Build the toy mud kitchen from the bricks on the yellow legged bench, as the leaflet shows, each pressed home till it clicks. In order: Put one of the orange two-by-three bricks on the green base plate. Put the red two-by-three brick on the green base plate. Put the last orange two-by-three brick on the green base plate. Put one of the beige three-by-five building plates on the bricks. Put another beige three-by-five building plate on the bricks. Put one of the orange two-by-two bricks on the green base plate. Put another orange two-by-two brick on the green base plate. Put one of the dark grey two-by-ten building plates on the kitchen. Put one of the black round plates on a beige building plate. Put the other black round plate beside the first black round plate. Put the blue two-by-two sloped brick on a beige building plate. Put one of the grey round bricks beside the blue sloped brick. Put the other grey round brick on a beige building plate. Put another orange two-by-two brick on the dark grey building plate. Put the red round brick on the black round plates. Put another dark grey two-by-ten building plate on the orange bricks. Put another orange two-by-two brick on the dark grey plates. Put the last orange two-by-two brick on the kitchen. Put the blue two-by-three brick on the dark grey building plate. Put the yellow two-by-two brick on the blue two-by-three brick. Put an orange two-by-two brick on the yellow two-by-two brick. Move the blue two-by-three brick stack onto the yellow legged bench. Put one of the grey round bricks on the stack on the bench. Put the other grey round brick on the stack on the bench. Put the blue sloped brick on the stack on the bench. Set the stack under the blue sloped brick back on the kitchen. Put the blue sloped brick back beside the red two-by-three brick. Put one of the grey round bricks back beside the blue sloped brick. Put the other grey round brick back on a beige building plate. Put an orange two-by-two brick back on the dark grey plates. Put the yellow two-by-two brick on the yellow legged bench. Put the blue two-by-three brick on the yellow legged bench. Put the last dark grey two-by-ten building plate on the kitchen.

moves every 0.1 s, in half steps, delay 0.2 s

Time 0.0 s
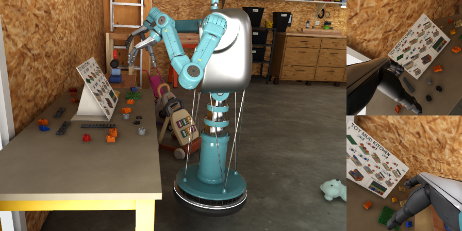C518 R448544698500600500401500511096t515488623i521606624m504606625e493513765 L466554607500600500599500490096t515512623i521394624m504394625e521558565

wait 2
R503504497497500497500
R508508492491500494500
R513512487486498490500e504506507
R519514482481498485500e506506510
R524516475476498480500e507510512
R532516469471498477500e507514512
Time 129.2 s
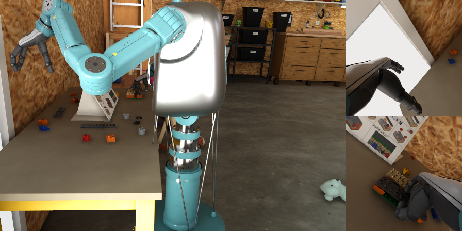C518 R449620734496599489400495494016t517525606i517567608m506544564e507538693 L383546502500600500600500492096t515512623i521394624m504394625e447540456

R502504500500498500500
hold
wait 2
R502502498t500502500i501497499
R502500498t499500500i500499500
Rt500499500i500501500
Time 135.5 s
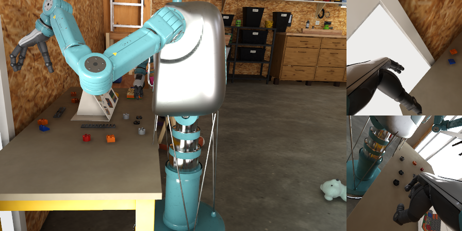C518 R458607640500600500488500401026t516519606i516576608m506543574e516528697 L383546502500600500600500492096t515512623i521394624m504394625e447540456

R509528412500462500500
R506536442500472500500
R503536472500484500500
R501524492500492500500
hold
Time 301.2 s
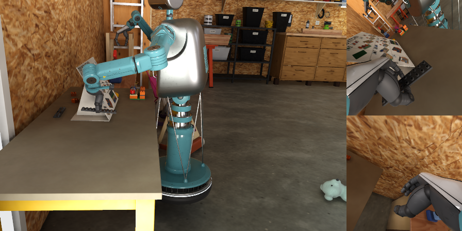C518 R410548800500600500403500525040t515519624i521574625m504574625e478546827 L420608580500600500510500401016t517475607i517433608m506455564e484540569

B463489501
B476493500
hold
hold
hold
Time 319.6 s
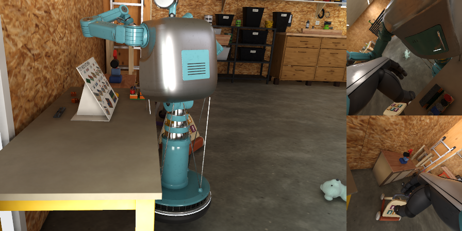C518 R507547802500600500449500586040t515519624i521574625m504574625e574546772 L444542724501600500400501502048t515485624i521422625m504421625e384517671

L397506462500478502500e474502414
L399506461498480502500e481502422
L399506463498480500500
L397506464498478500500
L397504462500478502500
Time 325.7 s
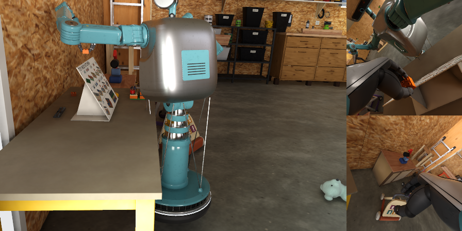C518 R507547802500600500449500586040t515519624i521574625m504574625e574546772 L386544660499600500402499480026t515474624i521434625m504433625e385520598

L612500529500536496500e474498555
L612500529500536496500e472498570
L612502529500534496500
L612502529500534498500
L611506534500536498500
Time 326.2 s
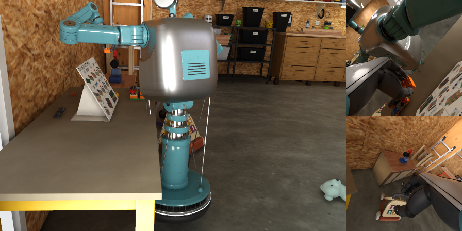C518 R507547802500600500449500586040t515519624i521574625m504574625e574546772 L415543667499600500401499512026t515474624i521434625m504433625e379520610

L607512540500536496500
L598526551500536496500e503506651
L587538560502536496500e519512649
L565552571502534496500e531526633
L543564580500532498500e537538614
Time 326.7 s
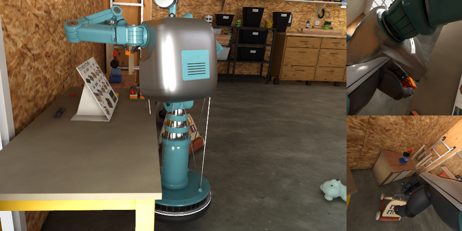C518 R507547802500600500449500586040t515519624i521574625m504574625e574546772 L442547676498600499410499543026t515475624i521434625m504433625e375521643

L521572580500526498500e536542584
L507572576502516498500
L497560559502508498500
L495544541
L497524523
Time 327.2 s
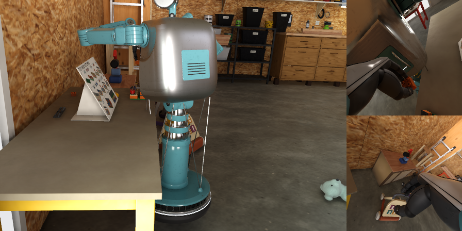C518 R507547802500600500449500586040t515519624i521574625m504574625e574546772 L451563696499600499423500563026t515475624i521434625m504433625e383530670

hold
hold
hold
hold
hold
L500500502
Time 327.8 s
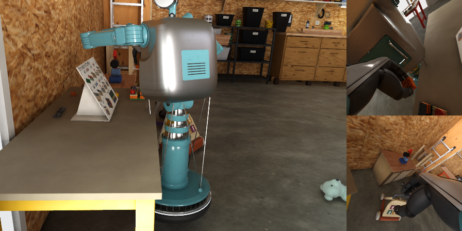C518 R507547802500600500449500586040t515519624i521574625m504574625e574546772 L451568701500600500424500565026t515475624i521434625m504433625e385533672

hold
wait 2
B501499503
B502498511
B504495522
L500500500 B506493533
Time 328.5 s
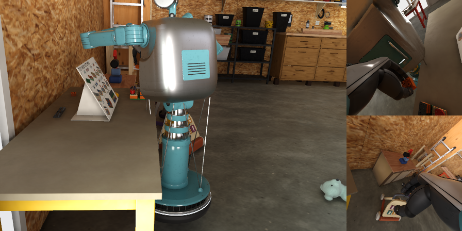C518 R506547802500600500449500586040t515519624i521574625m504574625e574546772 L450568701500600500423500564026t515475624i521434625m504433625e385533672

B508491543
B509489552
B511488561
B512487568
B513485573
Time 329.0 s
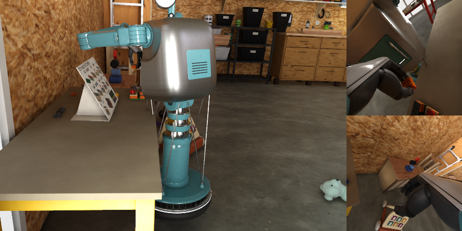C518 R484547805500600500436500577040t515519624i521574625m504574625e558546785 L445568697500600500414500551026t515475624i521434625m504433625e385533660

B514484576
B515485578
B515485577
B514485576
B513486572
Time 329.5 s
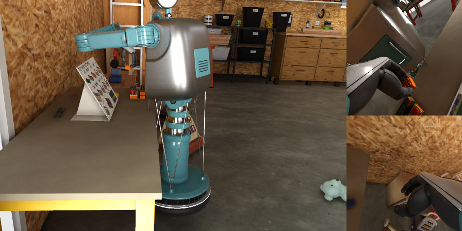C518 R443547802500600500417500556040t515519624i521574625m504574625e521546803 L436568688500600500403500525026t515475624i521434625m504433625e389533635

B512487567
Lt502476492m501507498 B511488561
B509489553
B507491543
B506493533
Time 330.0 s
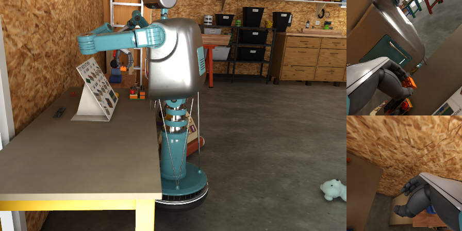C518 R409547789500600500406500533040t515519624i521574625m504574625e482546810 L431568677500600500400500500026t515474624i521434625m504433625e400533614

B504495522
B502498510
hold
hold
hold
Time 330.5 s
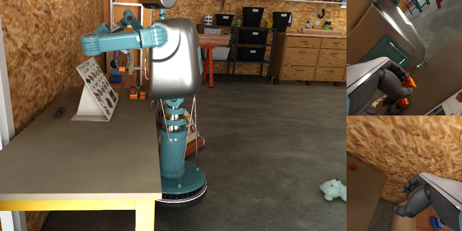C518 R397547783500600500403500524040t515519624i521574625m504574625e466546810 L430568673500600500400500491026t515474624i521434625m505433625e405533606

hold
L509508515
L520516532
L531526554
L540534568501498498500
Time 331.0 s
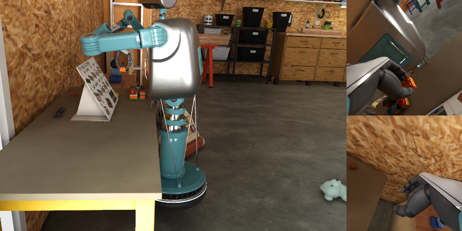C518 R398547783500600500403500524040t515519624i521574625m504574625e466546810 L432570675500600500400500491026t515474624i521434625m505433625e405533607

L546540576
L550540579e498522578
L550542581e503520582
L548546580503498500500e510526580
L547552579e516530575
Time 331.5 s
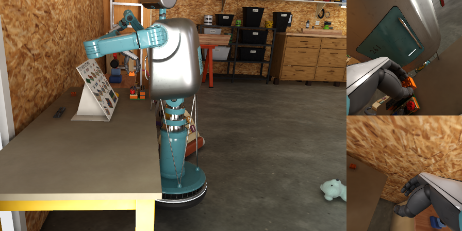C518 R398547783500600500403500524040t515519624i521574625m504574625e466546810 L443579694501600500400501490026t514474624i521434625m505433625e404539624

L543558574e520532570
L538566561503500500500e523536557
L529568547
L514556527503498500500
L505538509
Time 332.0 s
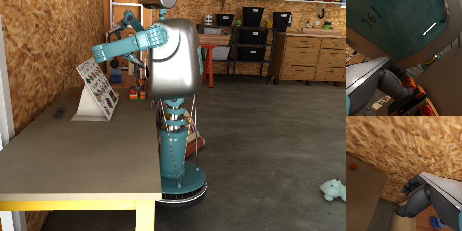C518 R398547783500600500403500524040t515519624i521574625m504574625e466546810 L454594712502600501401502489026t514474624i521434625m505433625e408547644

L502522501
L500512500
L500506500
L500504500
Lt503477493
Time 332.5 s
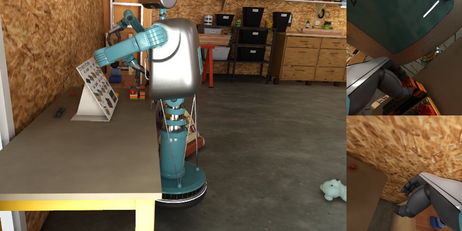C518 R398547783500600500403500524040t515519624i521574625m504574625e466546810 L456602715502600502401502489026t514474624i521434625m505433625e411552647

hold
hold
L500508500
L500514500e508516499
L500514500e511522499
L500508500e510520498
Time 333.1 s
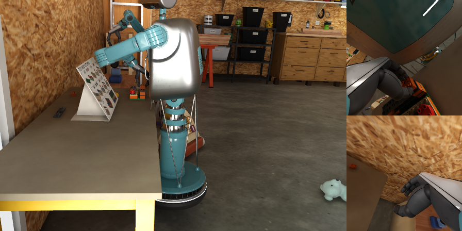C518 R398547783500600500403500524040t515519624i521574625m504574625e466546810 L456603715502600502401502489026t515474624i521434625m505433625e411553647

L499504502
L499504502
hold
hold
L500508500t504474491i499518494m500509497
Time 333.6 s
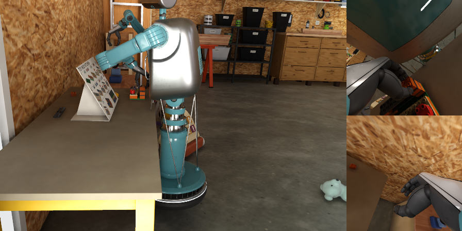C518 R398547783500600500403500524040t515519624i521574625m504574625e466546810 L456605715502600502401502488026t515474624i521434625m505433625e413557647

L500514500t504471490i499519493
L500520500i499520493
L500524500m500509497
Lt503471490m500510497
L498518499
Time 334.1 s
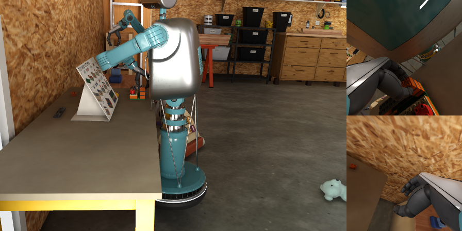C518 R398547783500600500403500524040t515519624i521574625m504574625e466546810 L456606715502600502401502489026t515474624i521434625m505433625e414557647

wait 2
L500508500t502485496i500510497m500505498
L500502500t501500500i500501500m500501500
L500500500t500501500i500499500m500499500
Lt500501500i500498500m500498500
L498502499t500501500i500498500m500498500
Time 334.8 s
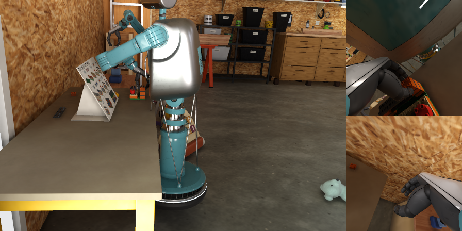C518 R398547783500600500403500524040t515519624i521574625m504574625e466546810 L456606715502600502401502489027t515476624i521434625m504433625e414557647

Lt500502500i500498500m500497500
Lt500505500i500494500m500495500
L500496500t500504500
L500480500t501502500
L500458500
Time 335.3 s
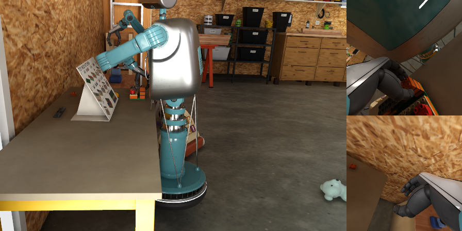C518 R398547783500600500403500524040t515519624i521574625m504574625e466546810 L456606715502600502401502489037t514480624i521428625m504428625e413557646

L497432497
L494412495501496498500
L486402486500478500500e472452475
L478402477498456499500e469450449
L462414464498438499500
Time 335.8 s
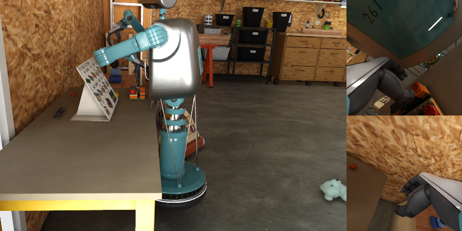C518 R398547783500600500403500524040t515519624i521574625m504574625e466546810 L455590714502600502401502486040t515481624i521426625m504426625e411552646

L451428453500430497500
L438450440501426498500
L432470432500424500500
L427486428498424499500
L427496428498426499500
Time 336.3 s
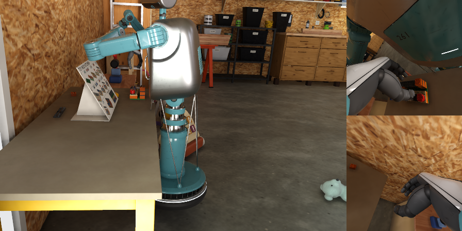C518 R398547783500600500403500524040t515519624i521574625m504574625e466546810 L442571702500600503426502432040t515481624i521426625m504426625e404541623

L425502427498426499500
L425504427500430500500
L429506429500448500500e548484405
L433510433500472500500
L445510448499488502500
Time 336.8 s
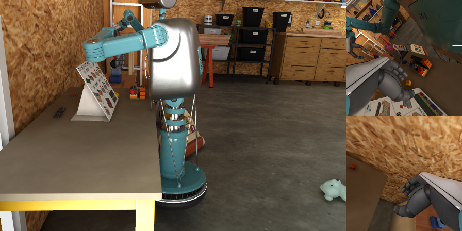C518 R398547783500600500403500524040t515519624i521574625m504574625e466546810 L423571683499600503483503401040t515481624i521426625m504426625e413538590

L462510464
L481506482
hold
hold
L500500500
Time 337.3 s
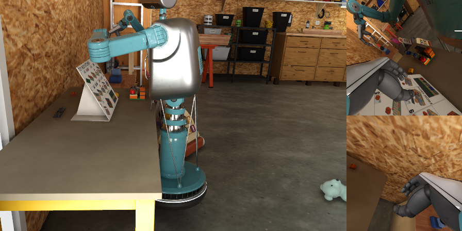C518 R398547783500600500403500524040t515519624i521574625m504574625e466546810 L412573672498600503492502400040t515481624i521426625m504426625e421537578

B500500499
B499501494
B499502484
B498503473
B497504462
B496506452
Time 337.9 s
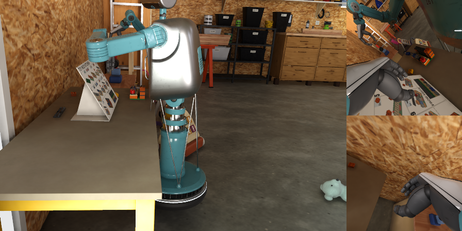C518 R401547786500600500404500527040t515519624i521574625m504574625e469546811 L412573675498600502489502401040t515481624i521426625m504426625e419536580

B496507443
B495507436
B495508430
B494509425
B494509423
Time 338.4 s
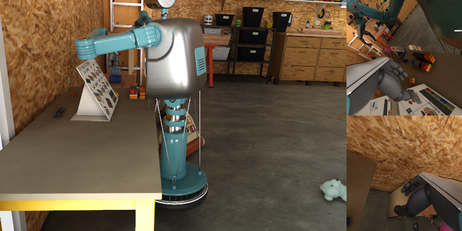C518 R426547802500600500411500547040t515519624i521574625m504574625e496546812 L414573691499600503468502405040t515481624i521426625m504426625e402536595

B494509422
B494509423
B495509426
B495508430
B495507436
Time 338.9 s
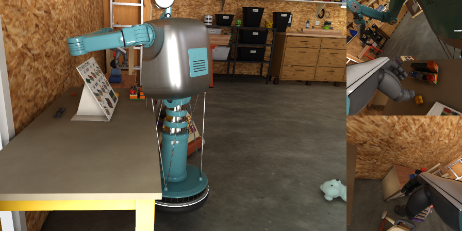C518 R467547815500600500429500570040t515519624i521574625m504574625e536546805 L423573713500600503442502418040t515481624i521426625m504426625e384536624

B496506444
B496506452
B497505462
B498503473
B499501484
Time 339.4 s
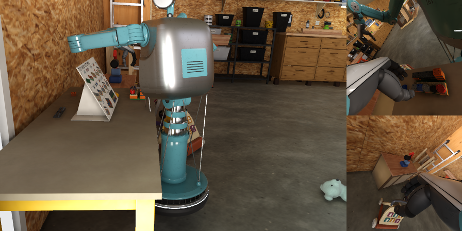C518 R498547817500600500446500584040t515519624i521574625m504574625e565546791 L433573726500600503426502433040t515481624i521426625m504426625e375536650

hold
hold
hold
hold
hold
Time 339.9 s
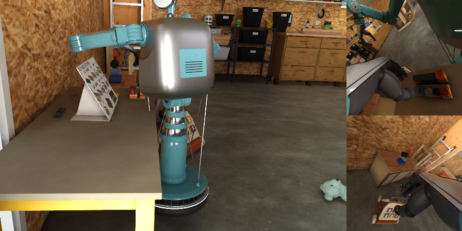C518 R504547817500600500449500586040t515519624i521574625m504574625e572546787 L435573729500600503423502436040t515481624i521426625m504426625e374536656

L494480499500494500500
L482460498500488500500t500503500i500497500m500497500
L453450493500480500500t500504500i500496500m500496500
L424452488498474500500
L402462487500472500500
L394476486500472500500
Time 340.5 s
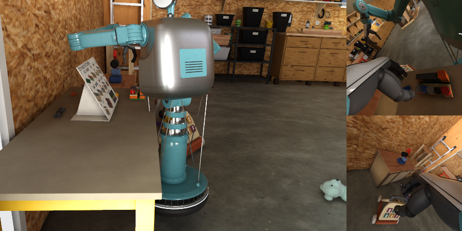C518 R504547817500600500449500586040t515519624i521574625m504574625e572546787 L431566728500600503429502430044t515483624i521423625m504424625e373533653

L390490486498470500500
L390496486498470500500
L390500484498470500500
L388500485500470502500
L388500485500470502500
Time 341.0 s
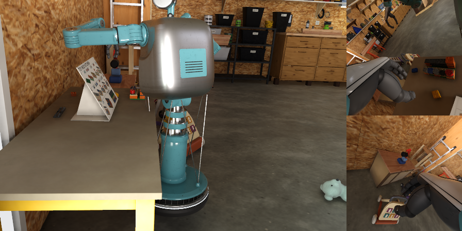C518 R504547817500600500449500586040t515519624i521574625m504574625e572546787 L403560724500600502450502413048t515485624i521422625m504422625e374528636

L390500484498470500500
L390502486498470500500
L390506486500470502500e503492490
L392516486500470502500e501494494
L394528486500470502500
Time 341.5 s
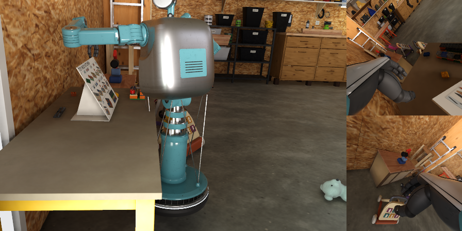C518 R504547817500600500449500586040t515519624i521574625m504574625e572546787 L373560720500600501475501403048t515485624i521422625m504422625e376527628

L406552487498470500500
L422572489498470500500
L449592494500470502500
L474604499500470502500
L492612501500470500500
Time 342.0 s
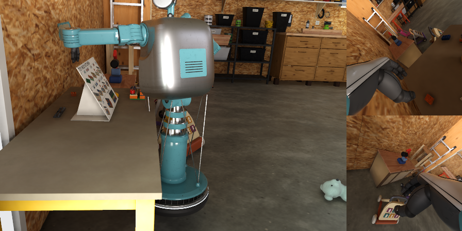C518 R504547817500600500449500586040t515519624i521574625m504574625e572546787 L347571717500600500503500400048t515485624i521422625m504422625e376528628

L500614502500472500500
L504612502500472500500
L504604500500474500500
L504582502500480502500e501520512
L502558500500488502500
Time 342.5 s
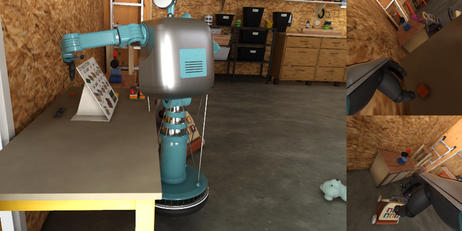C518 R504547817500600500449500586040t515519624i521574625m504574625e572546787 L344599716500600500529500404048t515485624i521422625m504422625e377535629

L502528502
L502512500
hold
hold
L500510502
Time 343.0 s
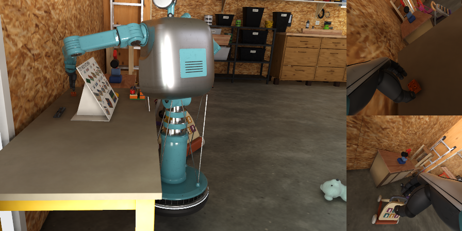C518 R504547817500600500449500586040t515519624i521574625m504574625e572546787 L344612716500600500539500408048t515485624i521422625m504422625e377539631

L500520502
L500530502
L500534502t500496500i500503500m500502500
L500530500t500490500i500508500m500508500
L500520500t500487500i500512500m500511500
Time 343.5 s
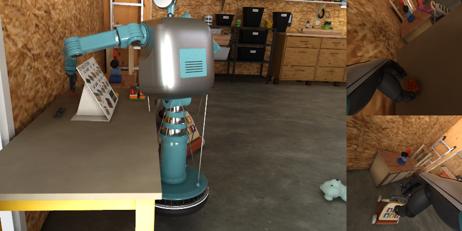C518 R504547817500600500449500586040t515519624i521574625m504574625e572546787 L344616717500600500539500408048t515485624i521422625m504422625e377541632

Lt500489500i500512500m500511500
Lt500499500i500503500m500501500
Lt501493498i500504498m500500499
Lt502483495i500509497m500503498
Lt502478493i500513496m500506498
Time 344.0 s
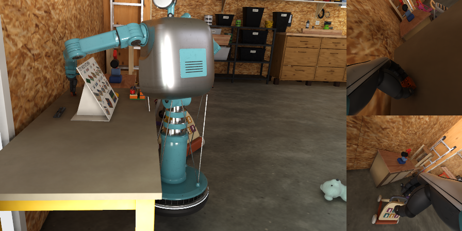C518 R504547817500600500449500586040t515519624i521574625m504574625e572546787 L344621717500600500538500408029t515476625i521432626m504432625e377543634

L498498500
L500482500t502479494i499515496m500508498
L500460502500504500500
L507436511500522500500
L517420526500542500500
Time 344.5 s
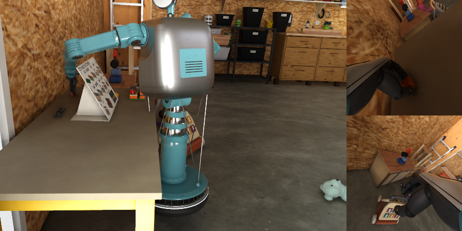C518 R504547817500600500449500586040t515519624i521574625m504574625e572546787 L344619717500600500539500408026t515473624i521432625m504431625e377542633

L531418543500554500500
L543424556500560498500
L550432565500562498500
L554440568500560500500
L562444563500560500500e492494569
